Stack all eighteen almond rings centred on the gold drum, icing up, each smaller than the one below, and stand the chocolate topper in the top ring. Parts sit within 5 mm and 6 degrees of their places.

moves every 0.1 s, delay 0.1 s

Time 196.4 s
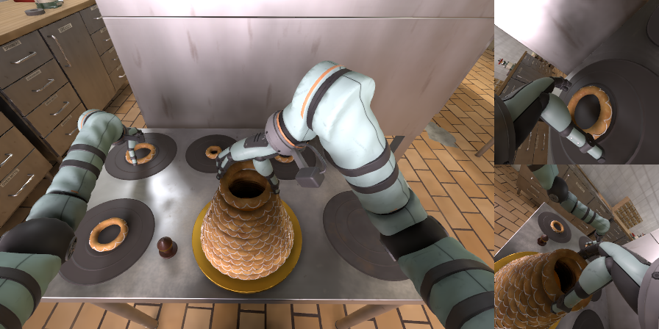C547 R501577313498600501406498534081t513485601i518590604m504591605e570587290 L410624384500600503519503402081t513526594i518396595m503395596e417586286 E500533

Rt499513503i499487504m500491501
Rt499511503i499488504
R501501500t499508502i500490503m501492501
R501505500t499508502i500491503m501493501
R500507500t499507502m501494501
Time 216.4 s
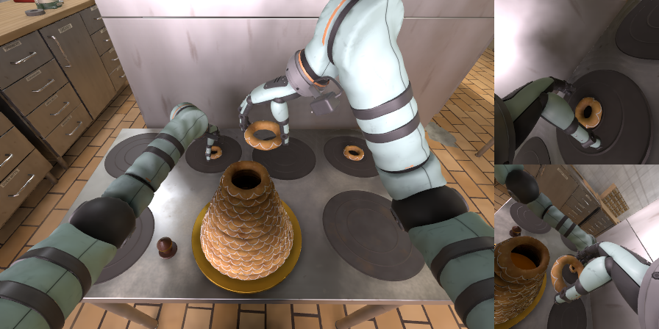C546 R507563328499600503410498544067t513496605i518577606m503576605e571574296 L472622386500600502484502401081t513514601i518407602m503406604e442581293 E500533

R485504467499493500500
R490506479
R495503489
hold
R500499498
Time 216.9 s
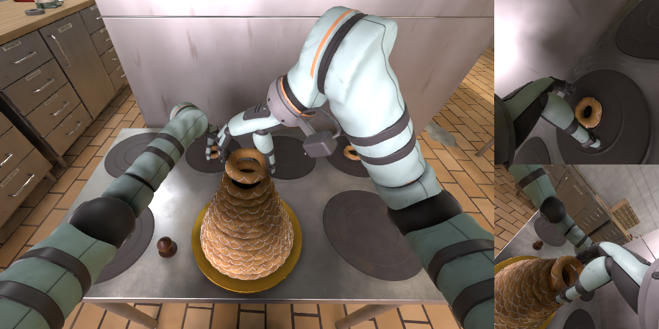C547 R500565313499600502406498534067t513496605i518577606m503576605e570575295 L472622386500600502484502401081t513514601i518407602m503406604e442582293 E500533

hold
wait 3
L500497497
hold
hold
L500498498
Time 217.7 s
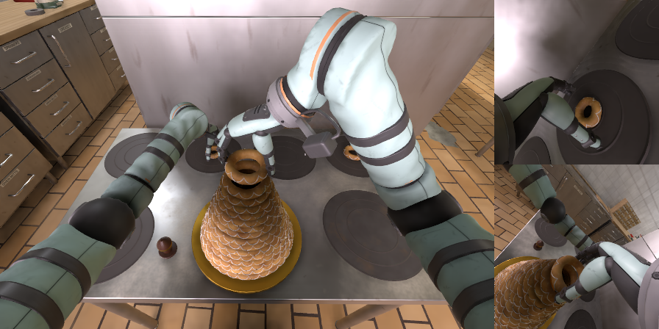C547 R500565313498600501406498534067t513496605i518577606m503576605e570576295 L472622386500600502484502401081t513514601i518407602m503406604e442582293 E500533

Rt499506501m501496500
R500502499 Lt500495503i500506503m500506502
R499507500
R498509500 Lt500494502i500506502m500506501
R499508500 Lt500495502i500504501m500504500
R500506499 Lt500498501m501500500
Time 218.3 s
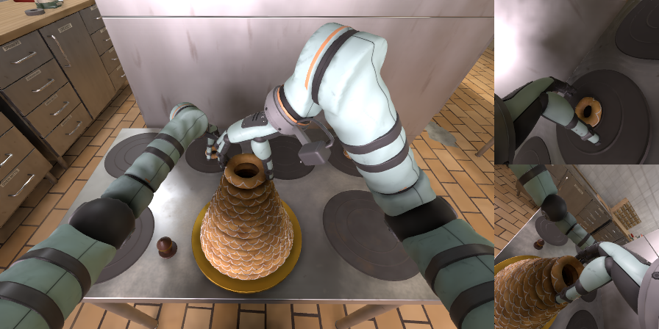C547 R500569313498600501406498534067t512496605i518577606m504576606e570578294 L472622386500600502484502401081t513509604i518413605m503412605e442582293 E500533

R500504498 Lt500496501i500503501m500501500
Lt500498500i500501500m500502500
R500499499 Lt500497501i500503501
Lt500501500i500499500
Li500499500
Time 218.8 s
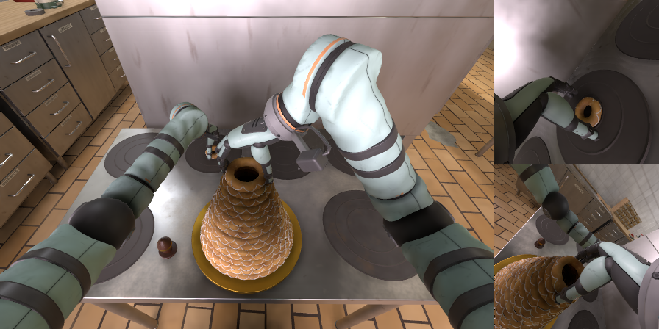C547 R500571313498600501406498534068t512496605i518577606m504576606e570581293 L472622386500600502484502401077t513505605i518416606m503415605e442582293 E500533

hold
Rt500503501i500498501m500498500
Rt501500500i500500501m500499500
Rt500499500i500501500m500501500
Rt500499500i500502500m500502500
Rt500499500i500503500m500503500
Rt500498500i500503500m500503500
Rt500494498i500508499m500510500
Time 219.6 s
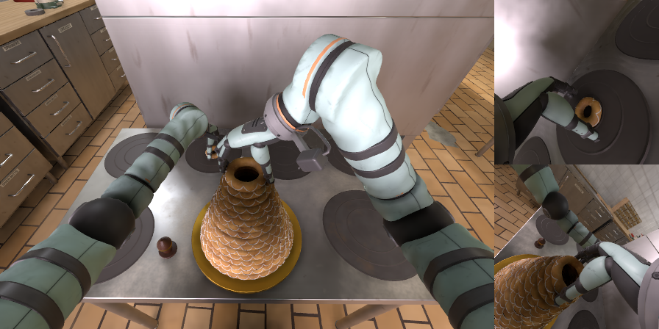C547 R500571313498600501406498534073t512494605i518580606m504579606e570581293 L472622386500600502484502401079t513506605i518415606m503415605e442582293 E500533

Rt500495499i500508499
Rt500498500
hold
hold
R500497499m500501500
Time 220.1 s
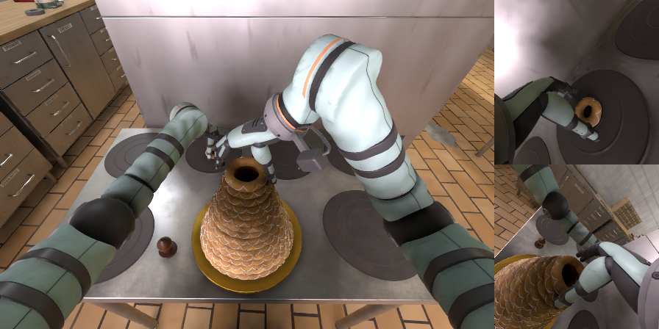C547 R500571313498600501406498534081t512490603i518588605m504588606e570581293 L472622386500600502484502401079t513506605i518415606m503415605e442582293 E500533

R500495498
R500493498e497499500
R501489499e497495502
R502482501e500487505
R511482507500501500500e506487504
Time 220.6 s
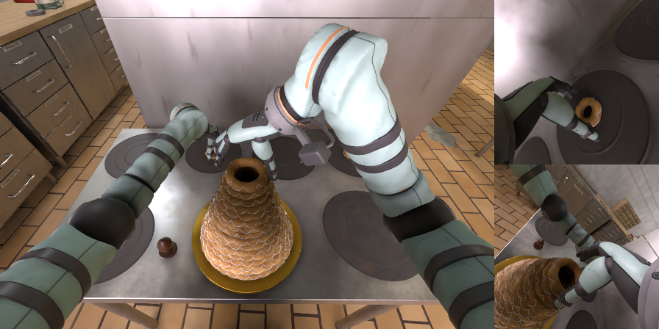C546 R500567314498600501406498534081t512490603i518588605m504589606e569579294 L472622386500600502484502401079t513506605i518415606m503415605e442582293 E500533

R525488518500503500500e515494500
R535494526500507500500e520499497
R540497529500512500500e521501495
R540499529500516500500e520502494
R539500528500517500500e517503494
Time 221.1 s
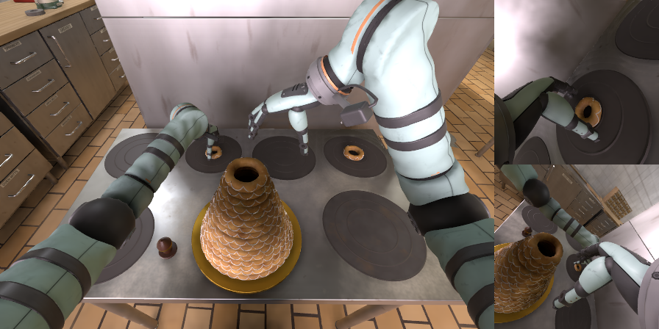C547 R516563326498600501412498547081t512490603i518588604m504589606e578575294 L472622386500600502484502401079t513506605i518415606m503415605e442582293 E500533

R537502528501517499500e514504494
R535505527501518499500e510506494
R533509525500518500500e507510493
R532512524500518500500e504511493
R531515523501518499500e502513494
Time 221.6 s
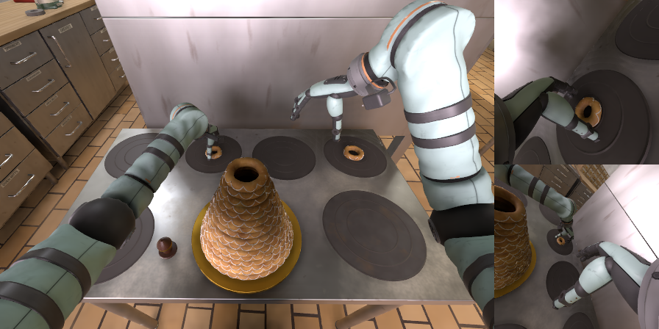C546 R536567342498600501432498573081t512490603i518588604m504589606e586577290 L472622386500600502484502401079t513506605i518415606m503415605e442582293 E500533

R529517521501518499500e500514494
R527519521501518499500e498514494
R526520521501517499500e497513494
R526521520500517499500e498512495
R527520521501518499500
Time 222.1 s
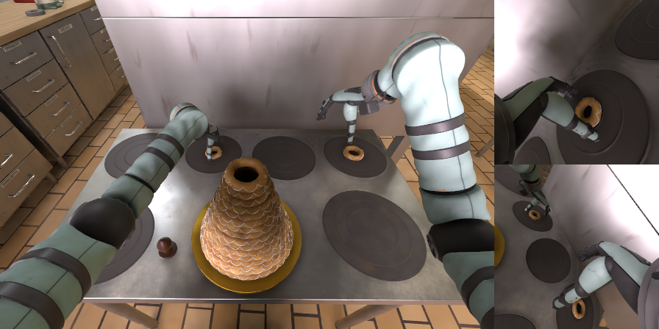C546 R553578355499600501460498592081t512490603i518588604m504589606e588584287 L472622386500600502484502401079t513506605i518415606m503415605e442582293 E500533

R528521522501518500500
R528521522501518500500
R529522523501518499500
R530523524501518499500
R531524524501517499500
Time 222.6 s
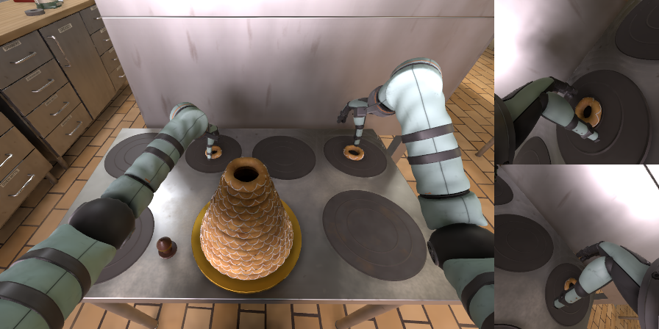C547 R569591368499600501494499600081t512490603i518588604m504589606e588587285 L472622386500600502484502401079t513506605i518415606m503415605e442582293 E500533

R532524525501516499500
R532526525501514499500
R530528524501509500500
R524532520501505500500
R516536513
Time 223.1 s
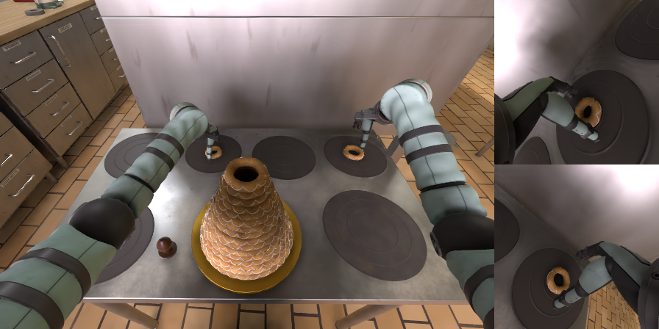C547 R587606382499600501518499598081t512490603i518588604m504589606e588583287 L472622386500600502484502401079t513506605i518415606m503415605e442582293 E500533

R509534507
R502526502
R498515499
R499505498
hold
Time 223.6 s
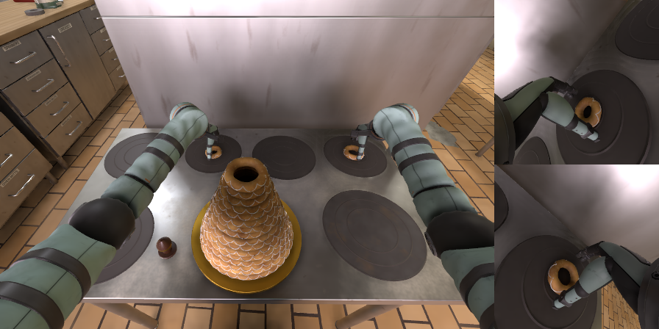C547 R591621385500600502519498598081t512490603i518588604m504589606e586583287 L472622386500600502484502401079t513506605i518415606m503415605e442582293 E500533

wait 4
R498497498
hold
R498498498
hold
hold
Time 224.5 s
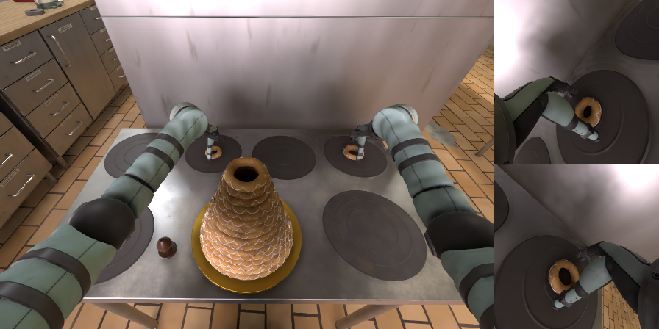C547 R591621385500600502519498598081t512490603i518588604m504589606e586583287 L472622386500600502484502401079t513506605i518415606m503415605e442582293 E500533

R499504498t500507501m500498499
R499510499500500499500t500513501i500495501m500493500
R500508499t500515501i500491501m500489500
R500503498t500513500i500488500m500488500
R499500498t500510500i500488500m500488500
